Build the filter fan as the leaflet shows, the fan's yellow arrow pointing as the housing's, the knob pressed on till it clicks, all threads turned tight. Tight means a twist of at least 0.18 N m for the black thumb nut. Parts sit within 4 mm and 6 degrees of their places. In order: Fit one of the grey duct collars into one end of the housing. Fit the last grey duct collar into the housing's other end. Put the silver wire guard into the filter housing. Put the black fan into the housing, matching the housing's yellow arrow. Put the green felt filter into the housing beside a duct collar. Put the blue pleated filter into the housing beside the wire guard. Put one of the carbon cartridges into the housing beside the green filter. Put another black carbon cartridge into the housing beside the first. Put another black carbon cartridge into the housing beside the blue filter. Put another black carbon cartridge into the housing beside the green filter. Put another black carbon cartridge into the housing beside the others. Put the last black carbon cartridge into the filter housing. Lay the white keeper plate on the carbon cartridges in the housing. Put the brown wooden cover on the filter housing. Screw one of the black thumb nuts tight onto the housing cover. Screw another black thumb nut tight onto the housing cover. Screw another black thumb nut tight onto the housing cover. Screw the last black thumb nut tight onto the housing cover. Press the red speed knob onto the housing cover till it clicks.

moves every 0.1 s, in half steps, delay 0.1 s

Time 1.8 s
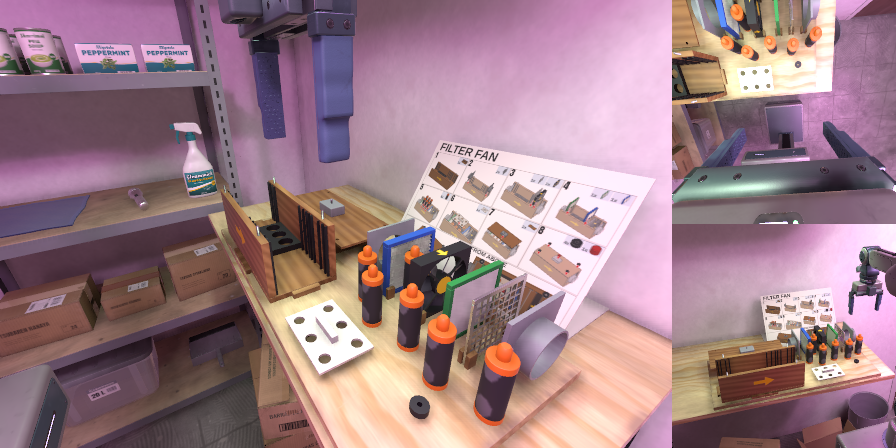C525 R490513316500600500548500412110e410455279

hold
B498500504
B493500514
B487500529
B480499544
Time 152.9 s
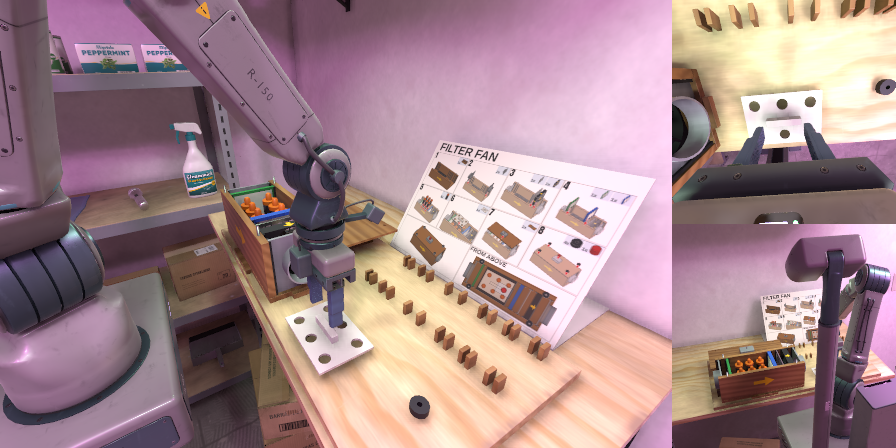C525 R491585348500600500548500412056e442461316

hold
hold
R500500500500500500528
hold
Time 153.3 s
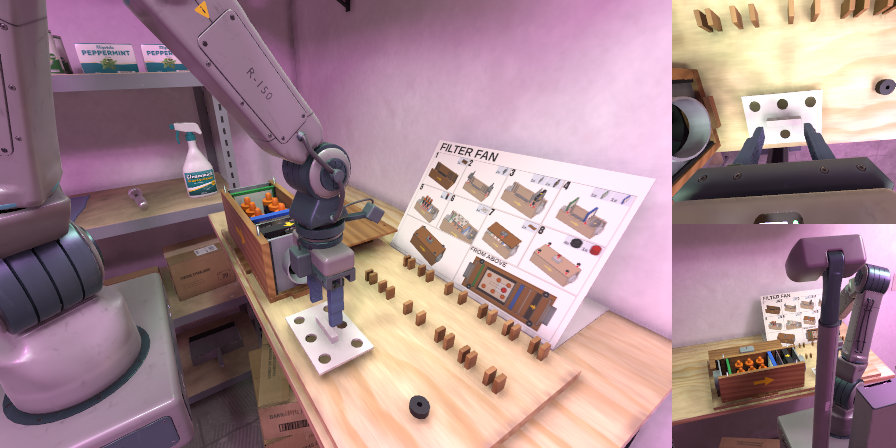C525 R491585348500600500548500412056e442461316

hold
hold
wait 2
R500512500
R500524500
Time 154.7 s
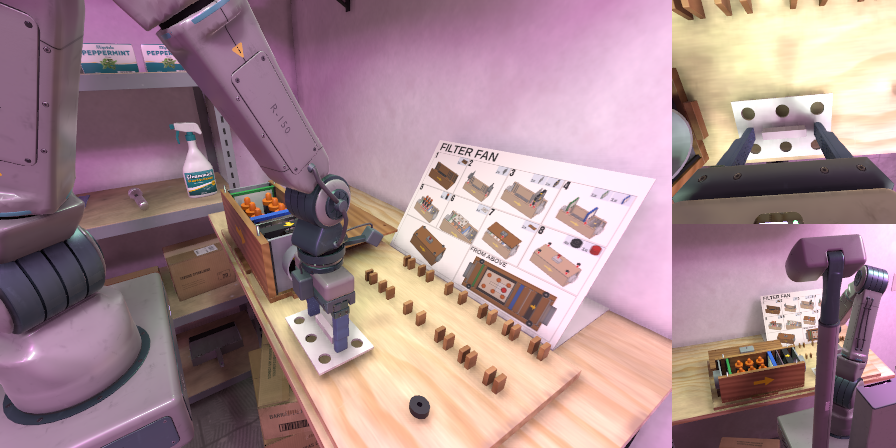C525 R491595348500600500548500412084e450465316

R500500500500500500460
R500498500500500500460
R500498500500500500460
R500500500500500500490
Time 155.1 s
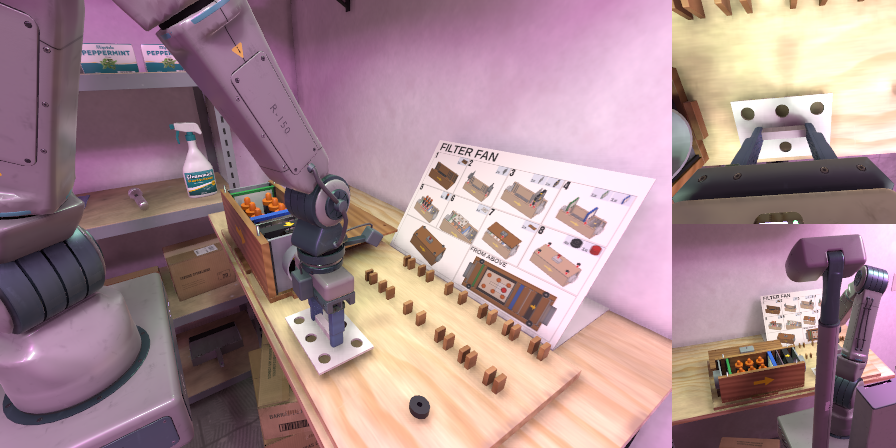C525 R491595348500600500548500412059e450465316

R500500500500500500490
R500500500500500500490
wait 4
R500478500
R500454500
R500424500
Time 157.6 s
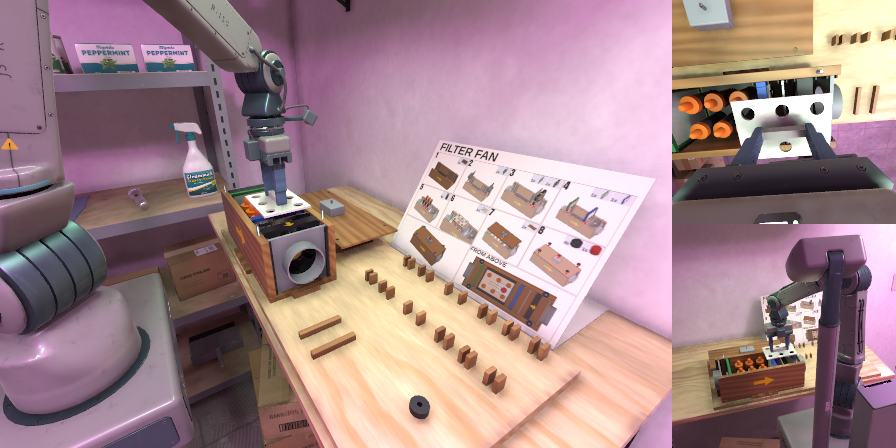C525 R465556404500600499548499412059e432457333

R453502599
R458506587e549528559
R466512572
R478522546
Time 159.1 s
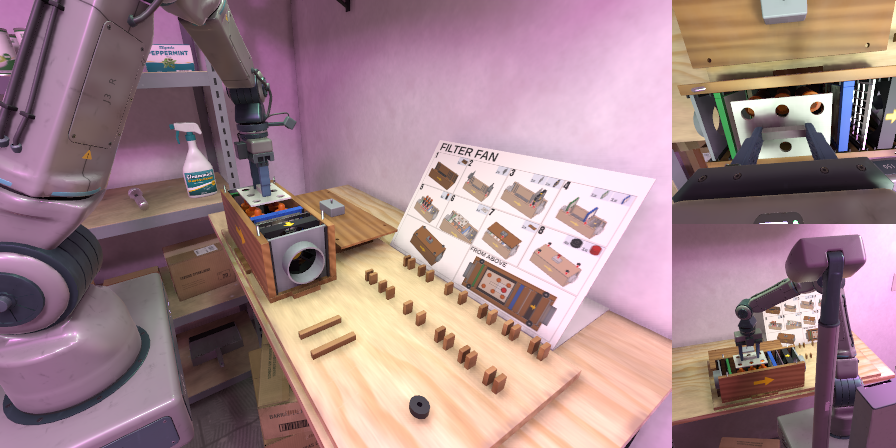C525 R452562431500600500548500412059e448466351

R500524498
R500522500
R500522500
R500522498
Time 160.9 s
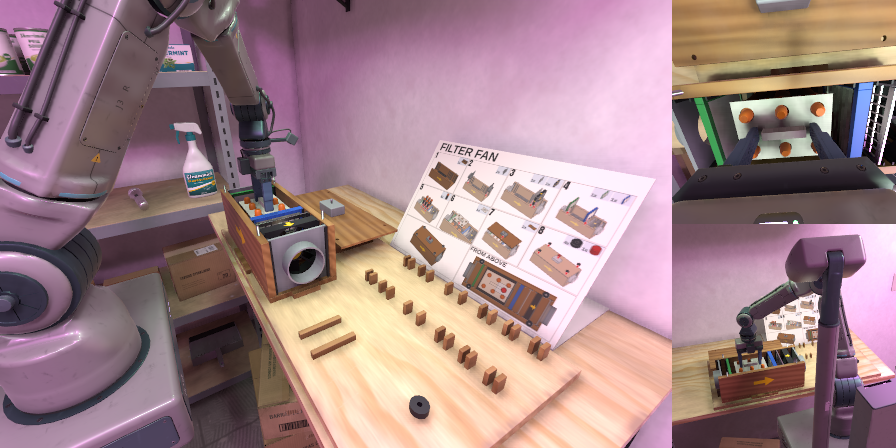C525 R452571431499600499548500412072e451469354

R506442503e490490481
R515436506
R536450517
R557470526
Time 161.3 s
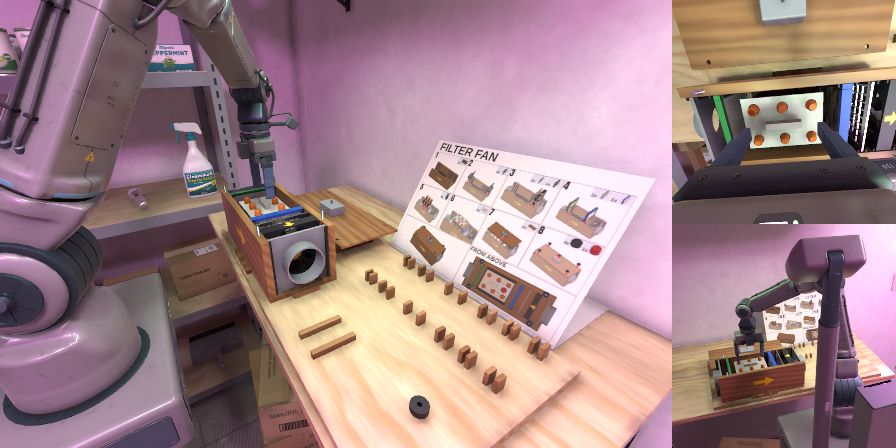C525 R454560431500600499548500412094e449467351

R578488534
R588496540
R591500542e552546533
R593502542e552550535
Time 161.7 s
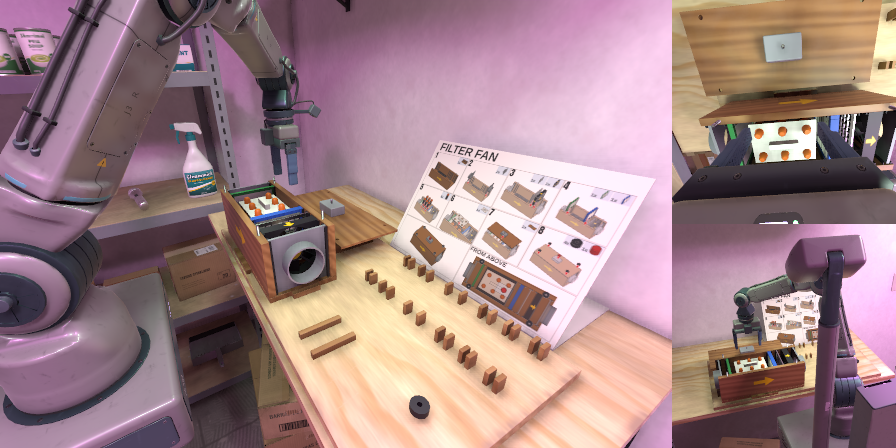C525 R469556438499600499548500412094e456472355

R592510540e545552538
R584520537500500498500e539552539
R565540531
R547556522
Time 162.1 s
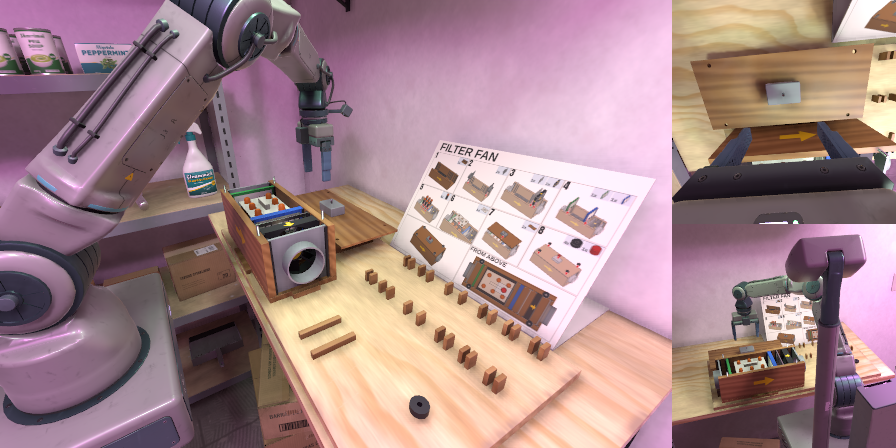C525 R488558446499600499548499412094e466483364

R527556512
R509544505
R500524500
hold
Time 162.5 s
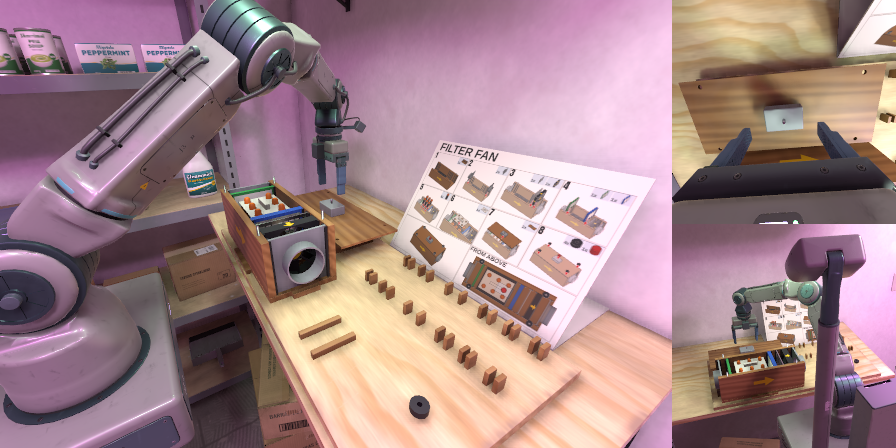C525 R495569450500600499548499412094e470490368

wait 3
R500500500
hold
hold
R500518500
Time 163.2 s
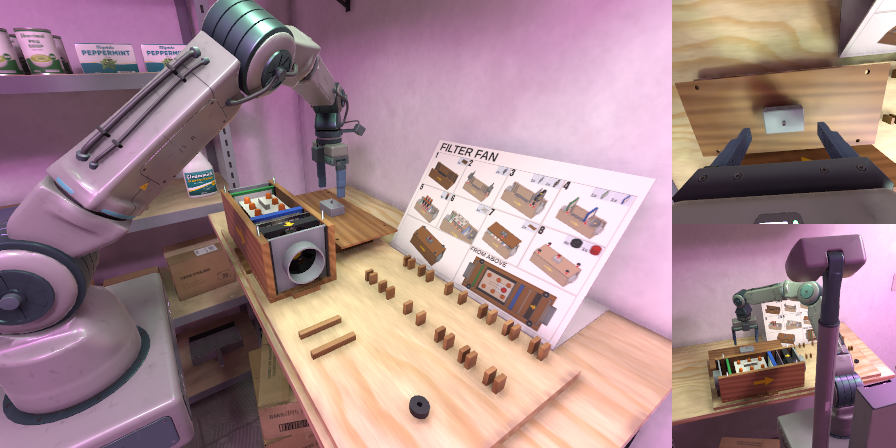C525 R495570449500600499548499412094e470490368

R500538500
R500548500
R498548500502500500500e514518502
R498544500e514518502
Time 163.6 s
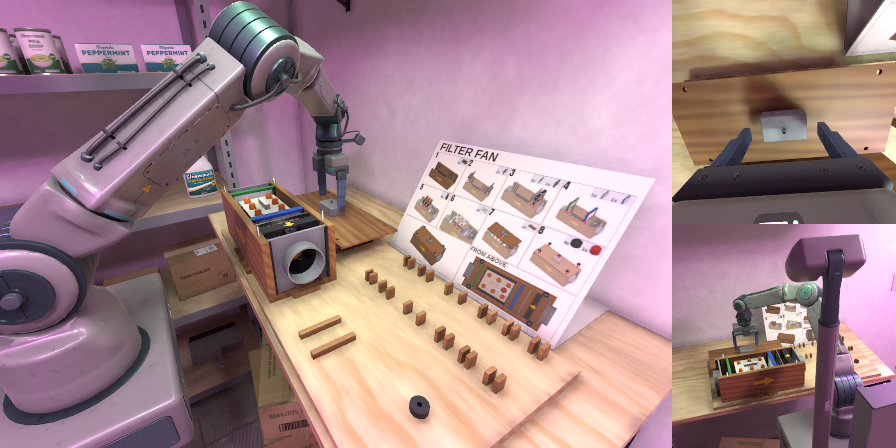C525 R494577450500600499548499412094e471492369

R500538498e510514503
R500522500e503508504
Re502504502
hold
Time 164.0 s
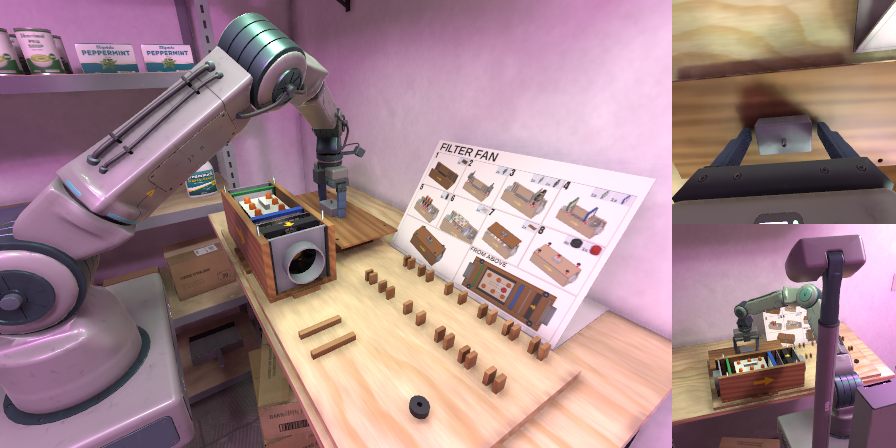C525 R494584450500600500548500412094e473495370

hold
R500500500500500498460
R500500500500500498460
R500500500500500500460
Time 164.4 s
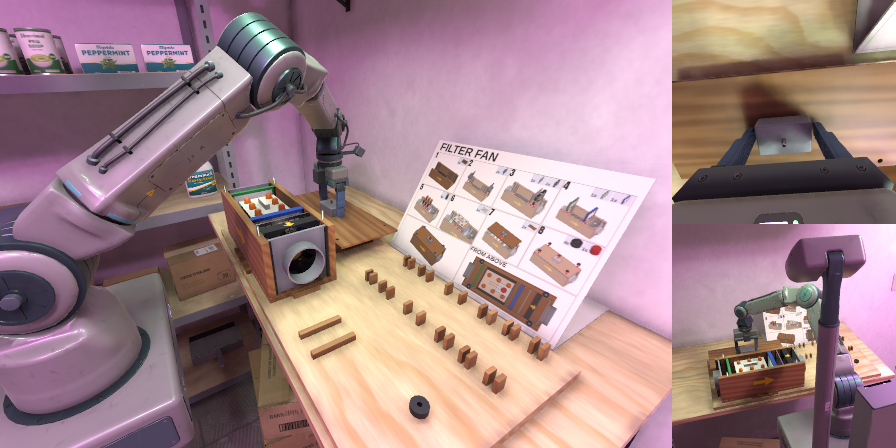C525 R494584450501600500548500412070e473495370

R500500500500500500490
R500500500500500500490
R500500500500500500490
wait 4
R500482500
R500460498
R500430500
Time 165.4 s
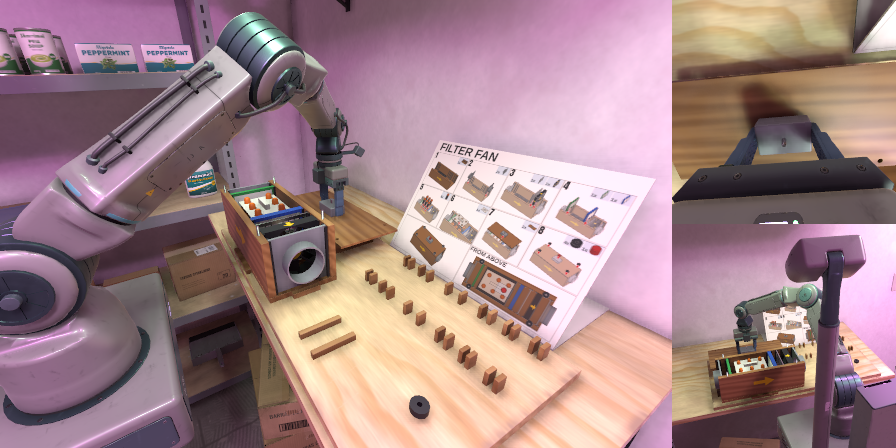C525 R494583450501600500548499412070e473495370

R498410500
R498402500e483472488
R496406497
R491426491
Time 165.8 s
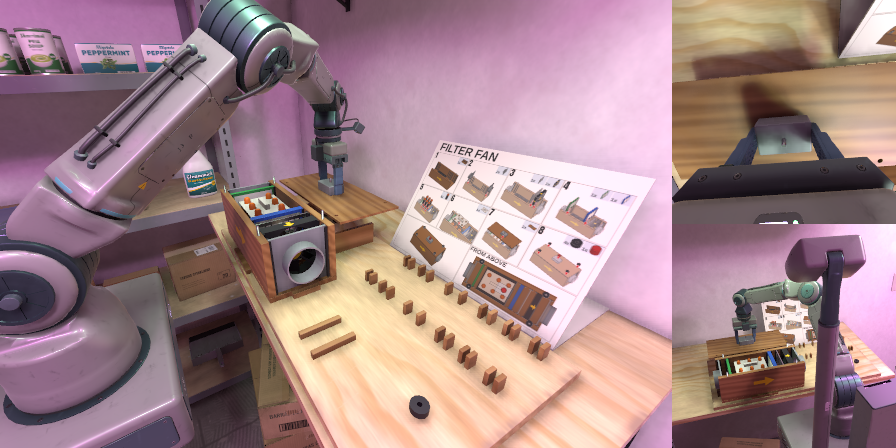C525 R494566450501600500548500412070e469489367

R480448483
R460474467
R442490452
R427496440
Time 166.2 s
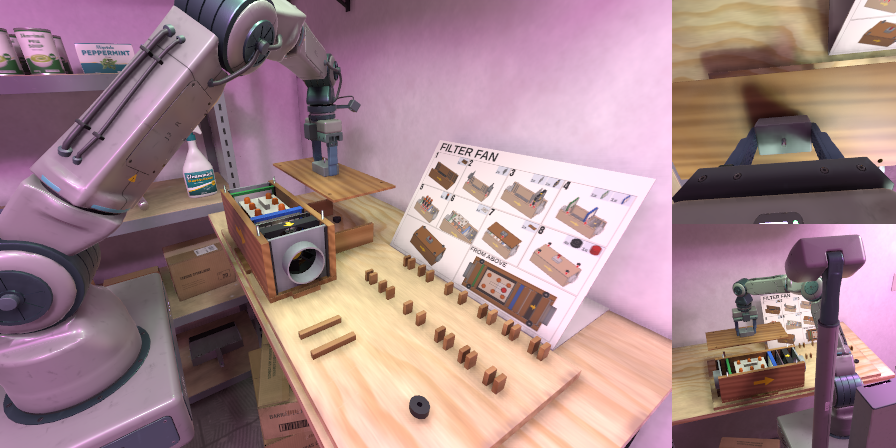C525 R490555446501600500548500412070e465482362

R424496436e459448444
R427498438
R437500445498500502500
R455502462
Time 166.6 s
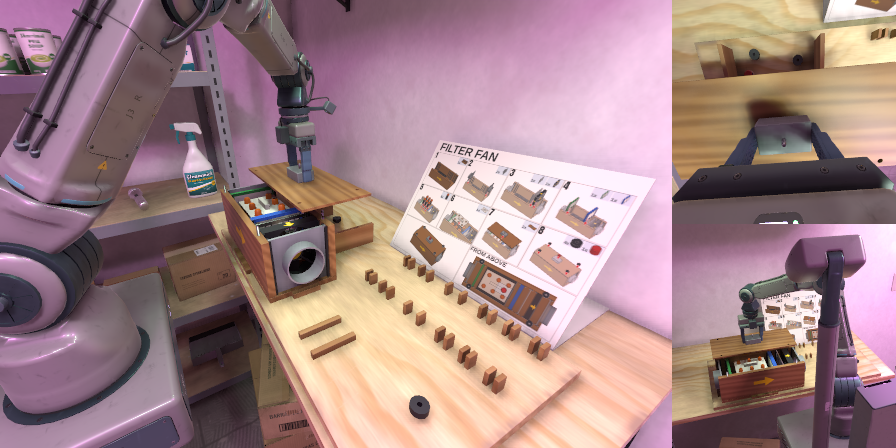C525 R475555433501600500548500412070e456471351

R473504478
R489504491
hold
hold
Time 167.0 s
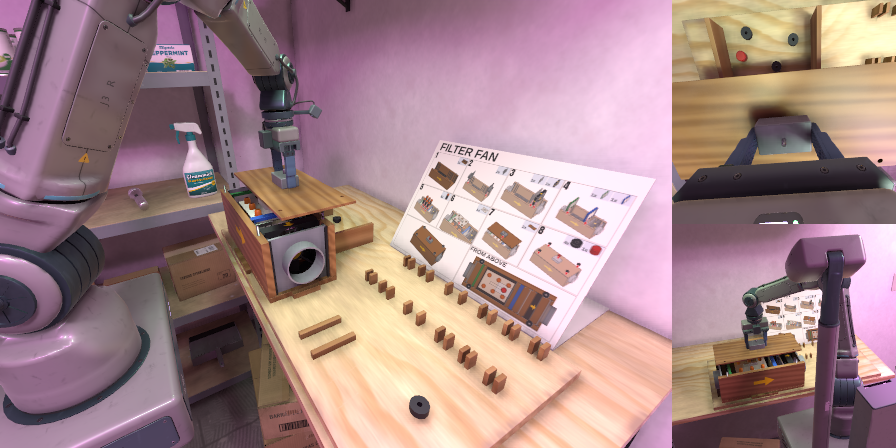C525 R468556428500600499548499412070e451467347

hold
hold
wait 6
R489498494500500498500
R477500489502500498500
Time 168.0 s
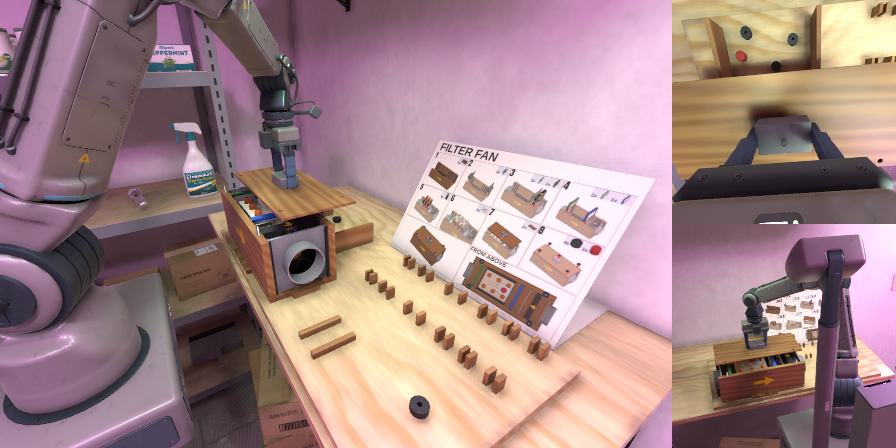C525 R468556427500600499548499412070e451467347

R464502481
R461504477
R464504479e479488487
R472504484
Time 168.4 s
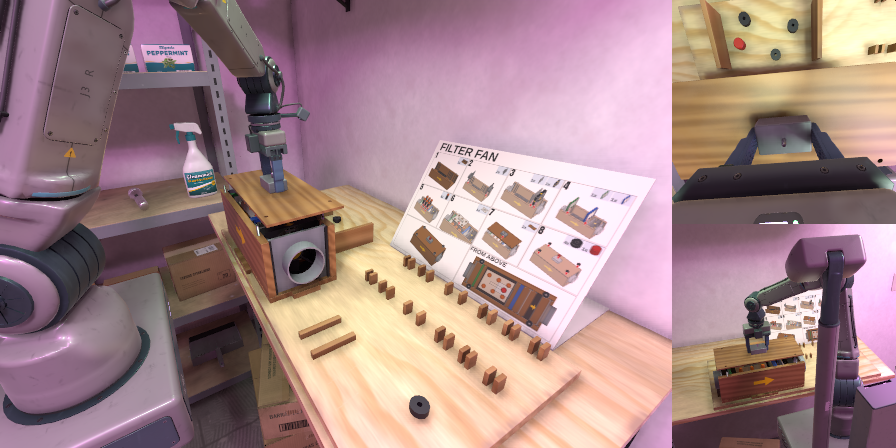C525 R460557424501600500548500412070e445463344

R483504490
R491504495
R498502500
R500502500
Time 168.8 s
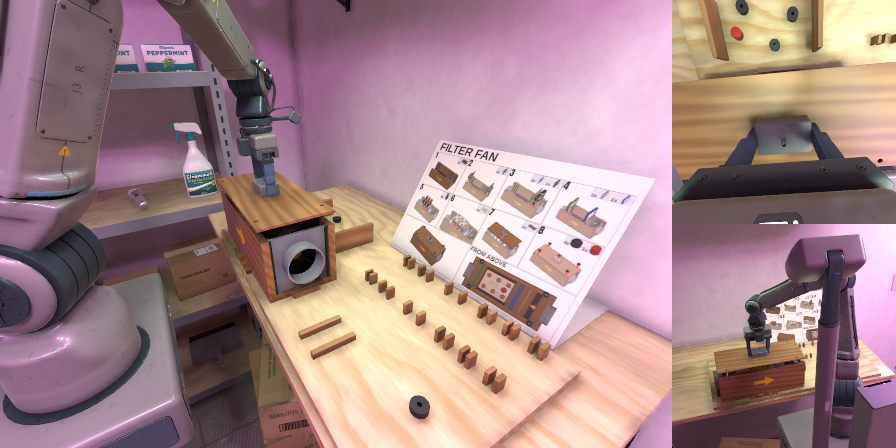C525 R457558422501600500548500412070e443462343

R500504500
R500508500
R500510500
R500510500
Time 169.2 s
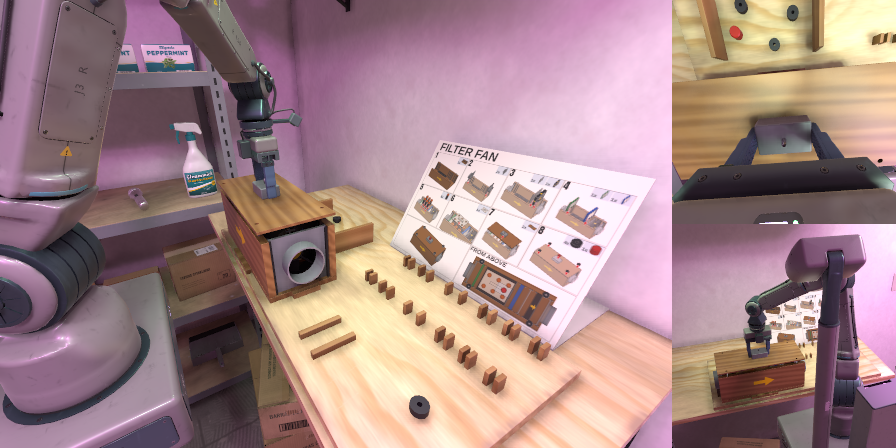C525 R457560422501600500548500412070e444462344

R500512500
R500514498
R500514498
R500512500
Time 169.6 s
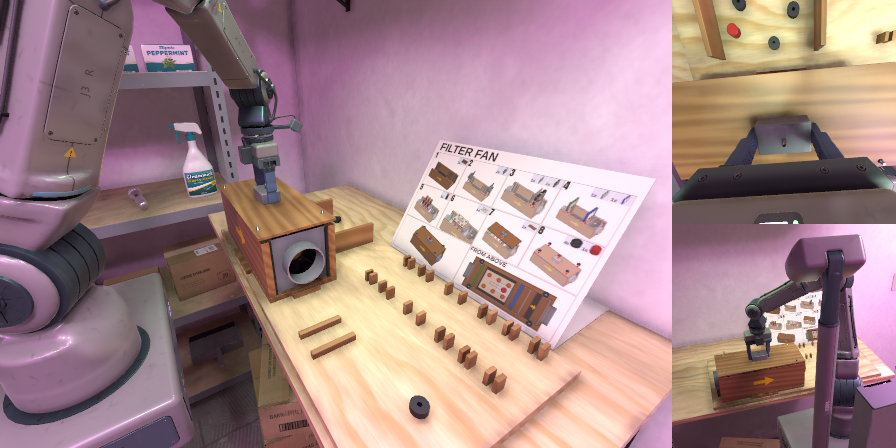C525 R457563422501600500548500412070e445463344

R500506500
hold
hold
R500502500500500500510
hold
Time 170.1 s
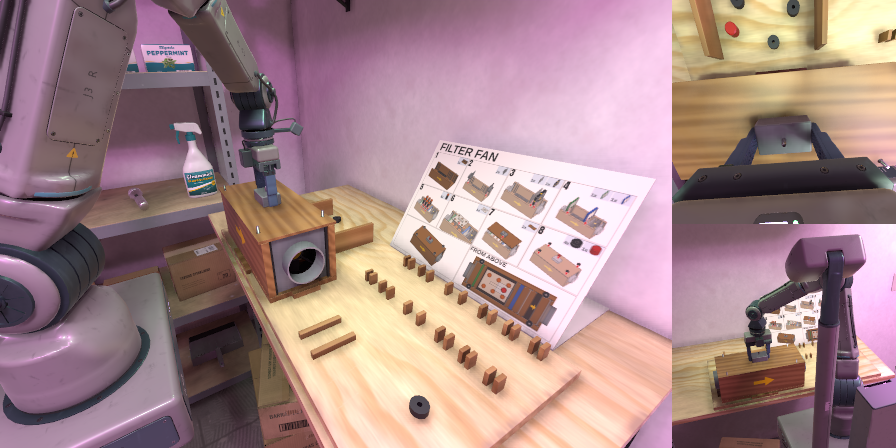C525 R457564422501600500548500412070e446464345

hold
hold
hold
hold
R500478500
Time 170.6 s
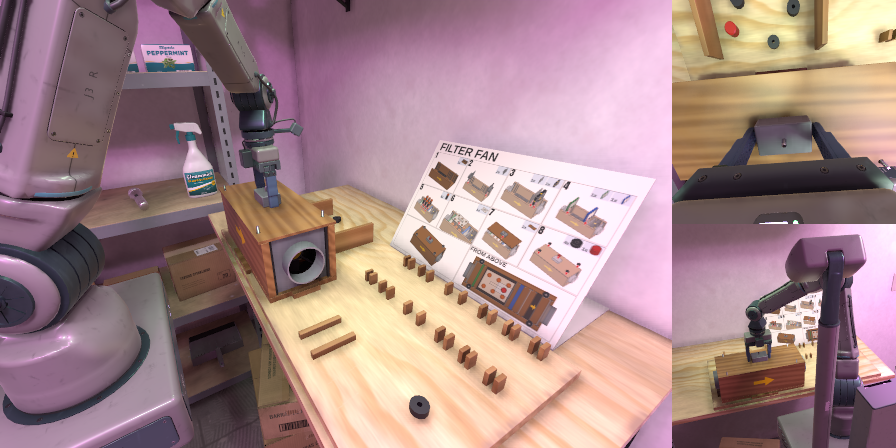C525 R457564422501600500548500412080e446464345

R500456498
R506442487
R516442472
R533460448e461480457
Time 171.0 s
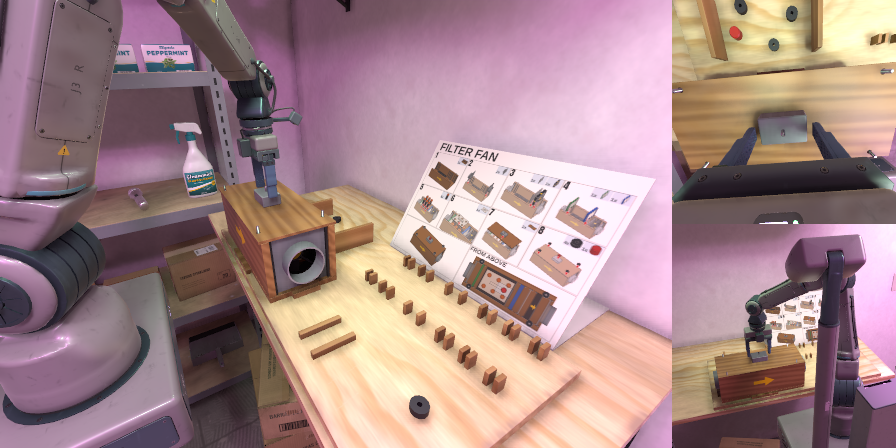C525 R458557421501600500548500412080e442461342

R546480425e460482454
R556494411e451482457
R557500405e448484467
R557502403
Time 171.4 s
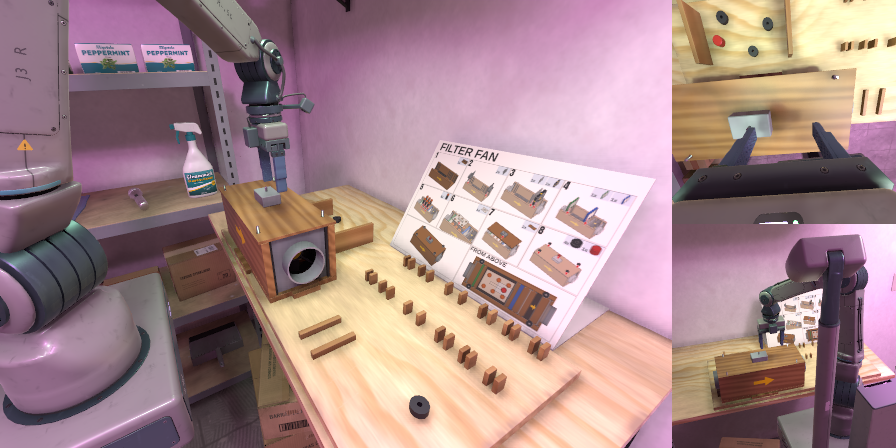C525 R466551407501600501548500412080e432457333

R559500403
R561498403
R559500403
R559500403
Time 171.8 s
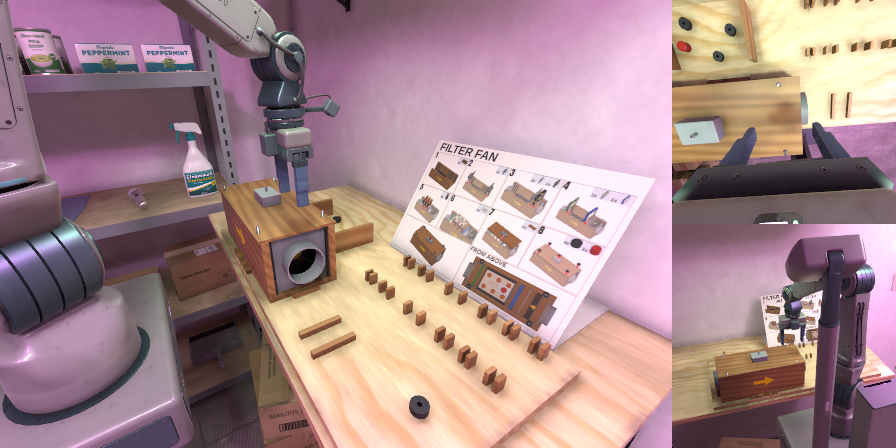C525 R479551386500600501548500412080e422455330

R559500403
R561500403e518504470
R561500403
R559500401
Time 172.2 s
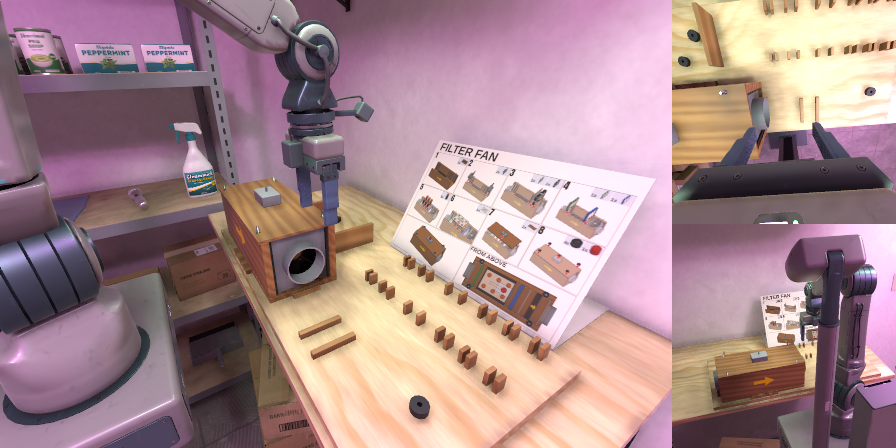C525 R491551366500600501548500412080e422455327

R557500403498500500500
R559500405
R559502403
R559510405e542522439
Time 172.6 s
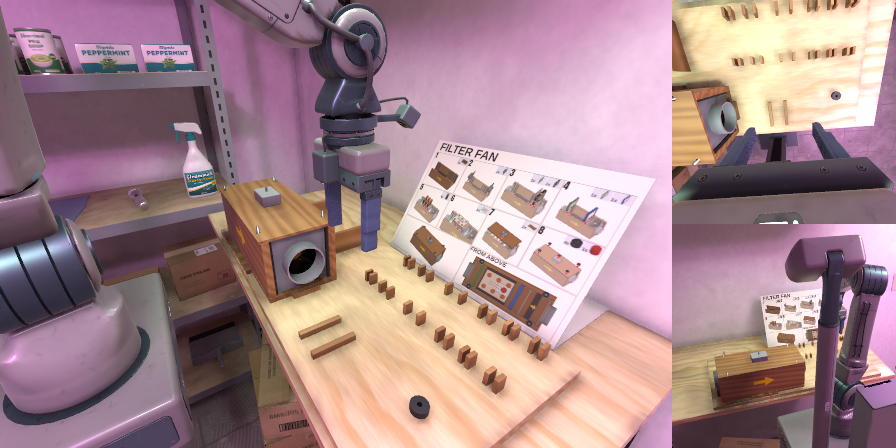C525 R504551345500600500548500412080e428457318

R556520409
R554540412
R549560422
R538582440
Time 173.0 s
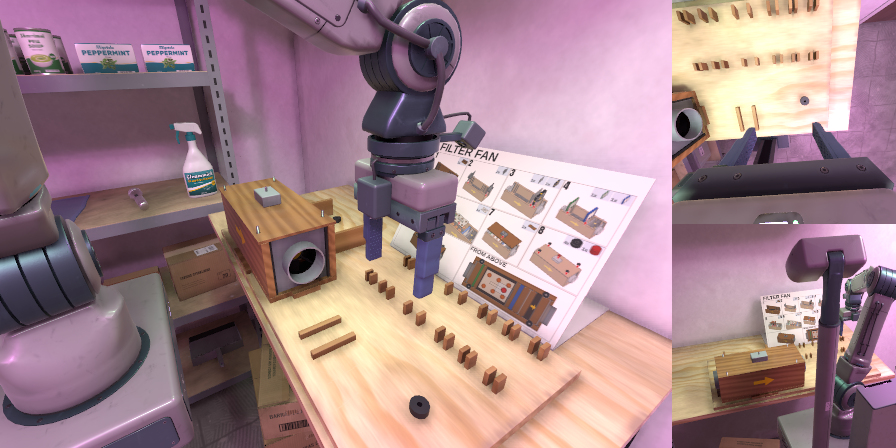C525 R516556325500600500548500412080e437462305

R528596459
R515604476e555542463
R508604489e552542471
R503586496500500500500e543534481
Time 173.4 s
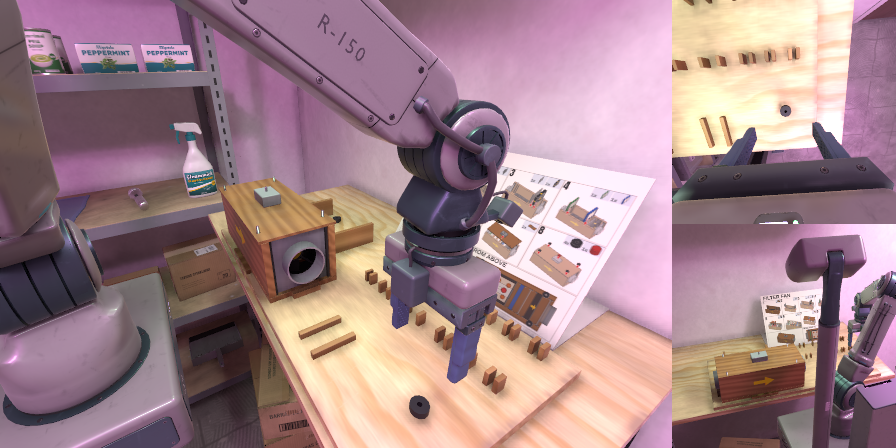C525 R522575315500600500548500412080e449471296

R500560502e529524492
R500530502
hold
hold
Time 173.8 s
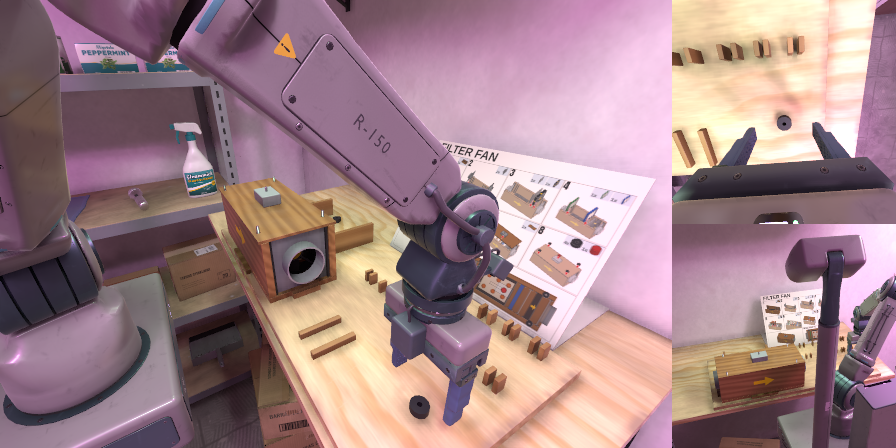C525 R522589315499600500548500412080e456476293

hold
hold
R498500500500500500466
hold
hold
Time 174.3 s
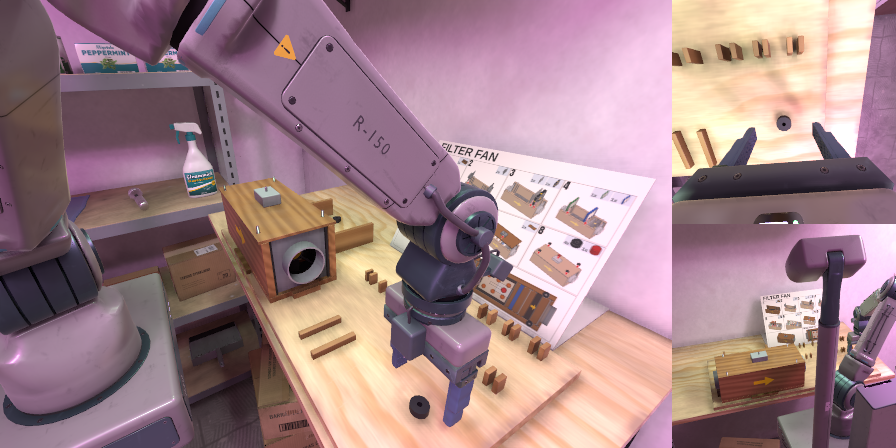C525 R522589315500600500548500412072e456476293

hold
hold
hold
R500514500
R498528500
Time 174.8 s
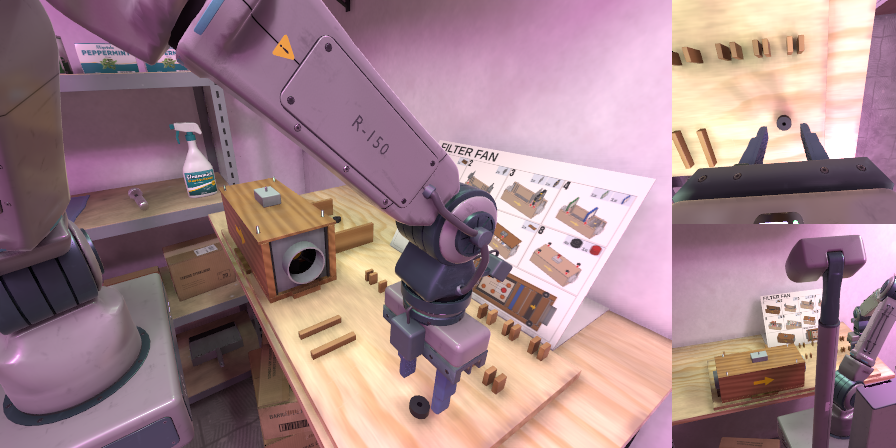C525 R522589315500600500548500412046e456476293

R498534500
R498532500
R500530500
R500526500
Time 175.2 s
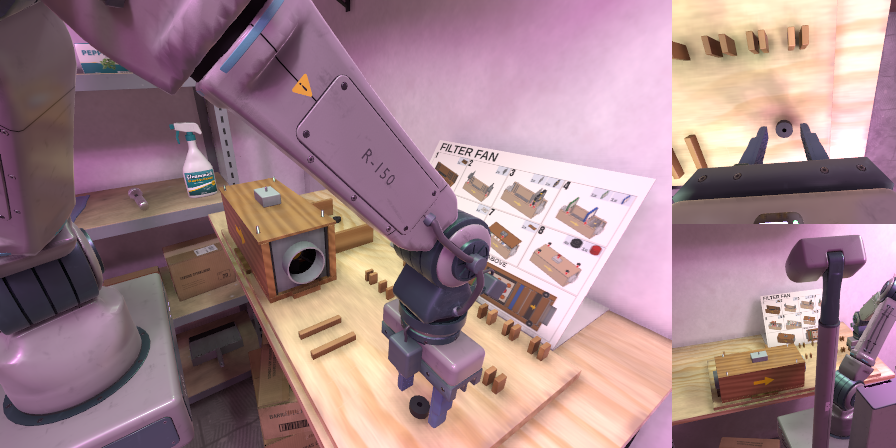C525 R521596315500600500548500412046e459479292

R500516500
hold
hold
hold
R500498500498500500460
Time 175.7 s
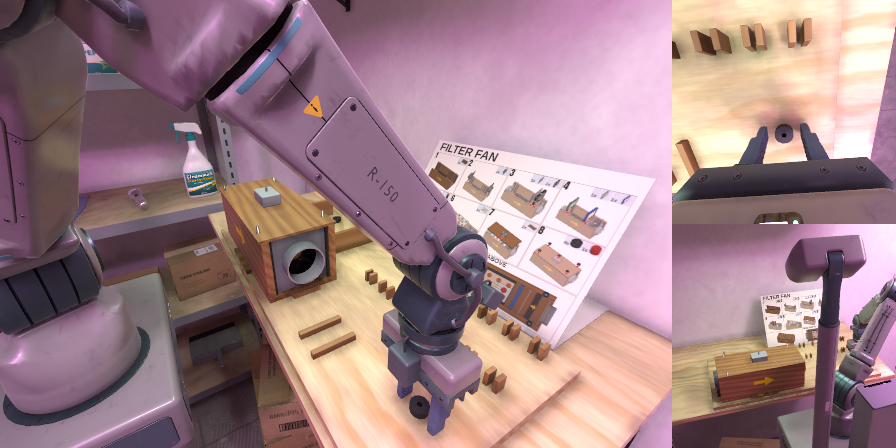C525 R522599315500600500548500412046e461480292

R500498500498500500460
R500500500500500500460
hold
hold
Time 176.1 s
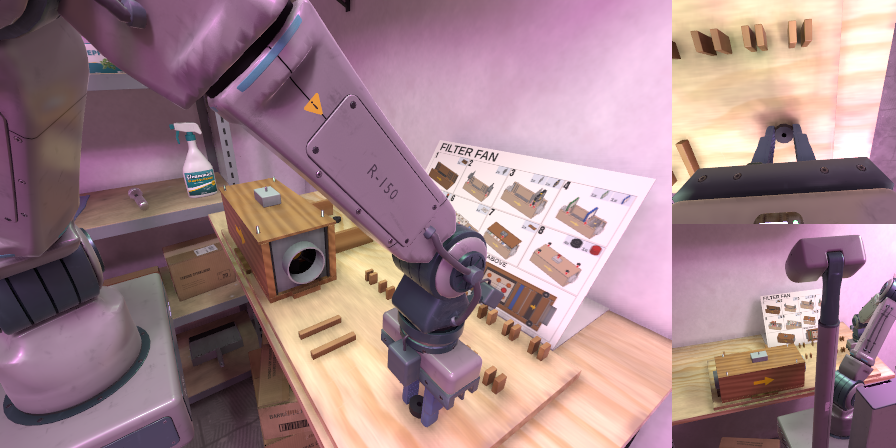C525 R522599315500600499548500412025e461480293

hold
R500480500
R500456500500498500500
R500426500500486500500e462472499
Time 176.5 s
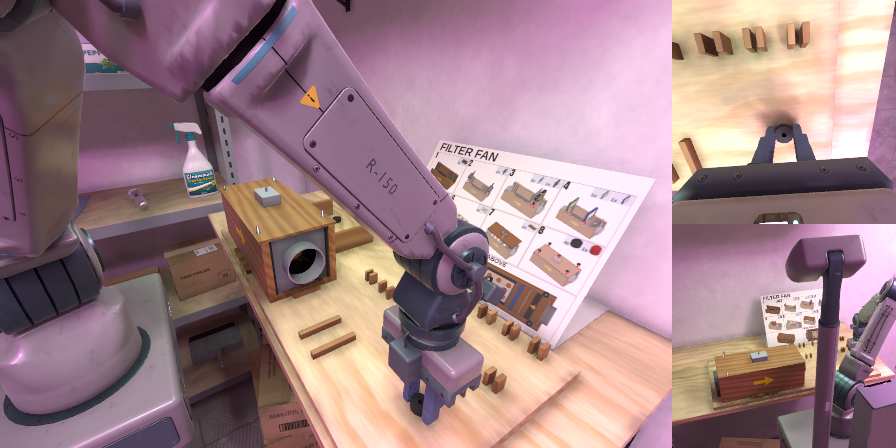C525 R522596314500600499548500412025e461480293

R500406502500472500500e452468496
R497394504500464500500e447466501
R495394509500460500500e449466507
R491396521500458500500e452468514
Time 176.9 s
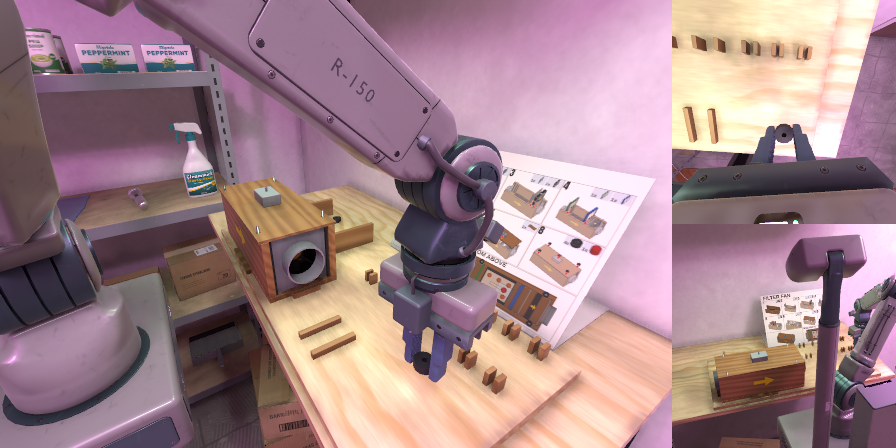C525 R521576315500600499565499424025e451473293

R485402536500454502500e457470519
R479414556500452502500e463474523
R472430573500450500500e468476528
R466450586500452500500e478480529
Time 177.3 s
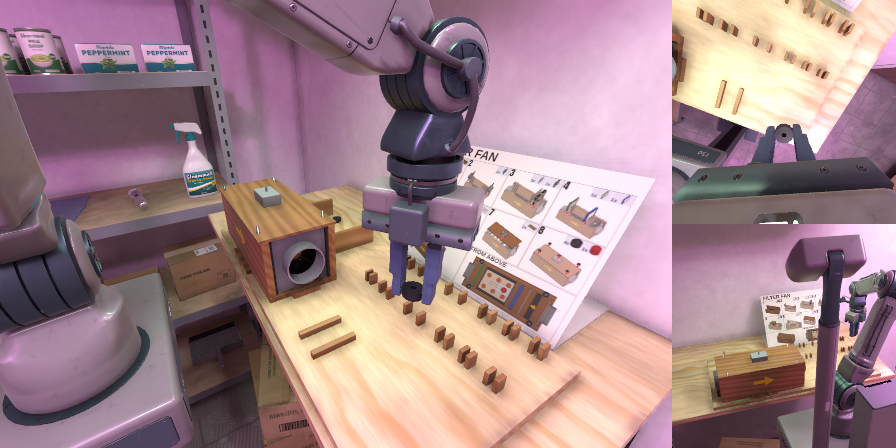C525 R518557324500600499587500450025e441466297

R463468596500456500500e488486527
R463486600500458502500
R460496602500460502500
R460500602502462500500
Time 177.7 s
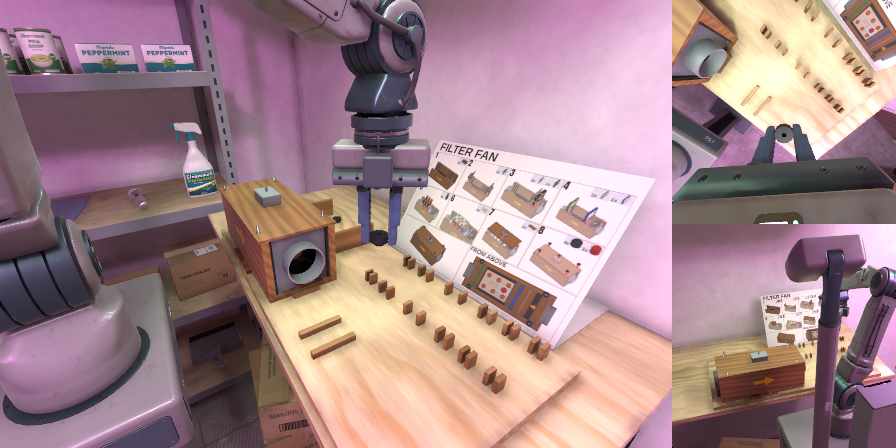C525 R510551344500600499598500481025e438463303

R460500604502464500500
R460500602502464500500
R460500602500464500500e529506524
R460500602500464500500
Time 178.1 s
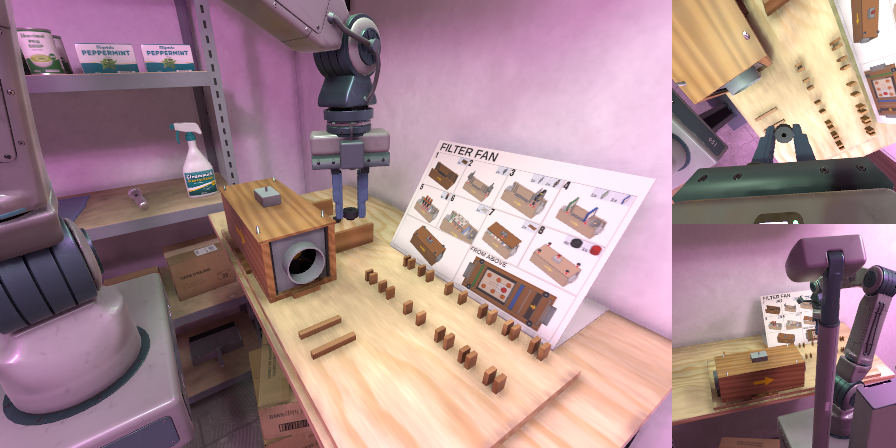C525 R502551366500600499600500508025e441462309

R460500602502464500500
R460500602502464500500
R463500598500464500500
R469502581500470500500
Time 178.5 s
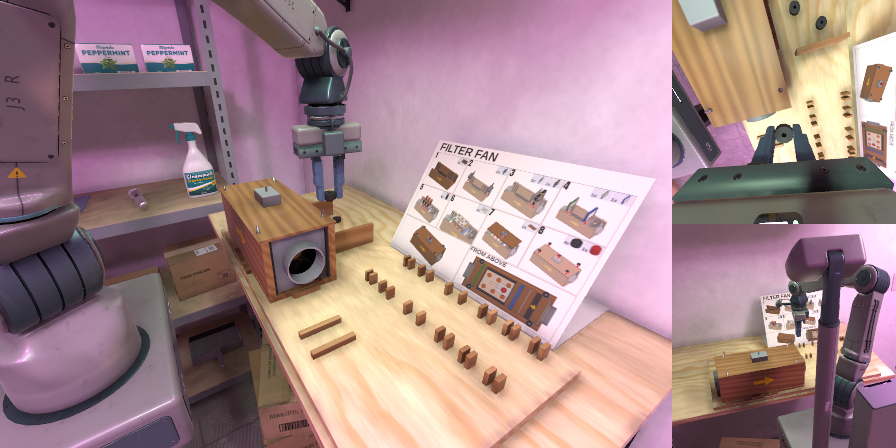C525 R493551388500600499594500534025e448464316

R478506562502478500500
R488514533502488500500
R494524513e521514507
R497520504
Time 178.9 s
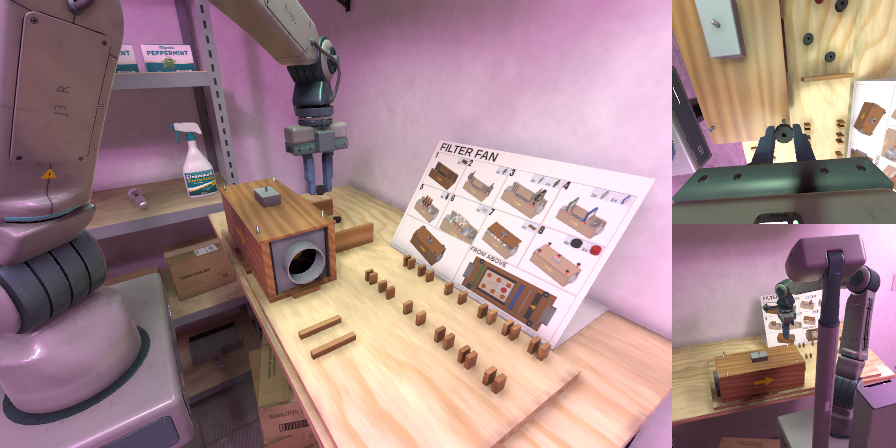C525 R489553399500600499588500547025e455467323

hold
hold
hold
hold
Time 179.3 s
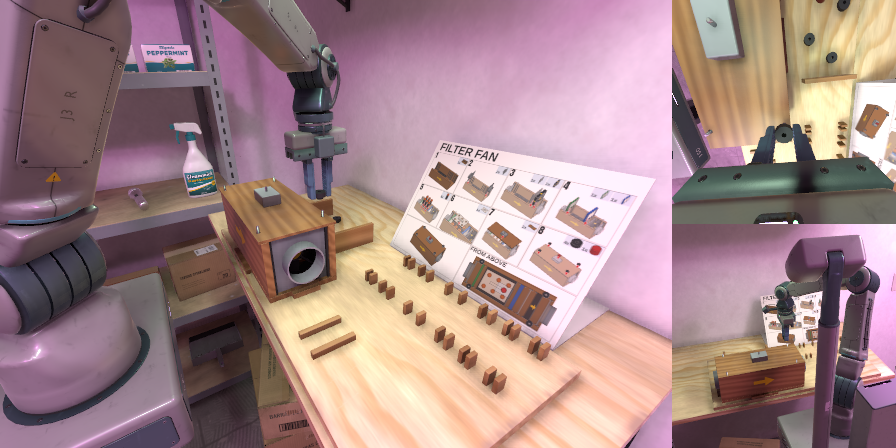C525 R489555399500600500588500547025e456468323

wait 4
R505508493
R506516487498498500500
R506520489
R503520496
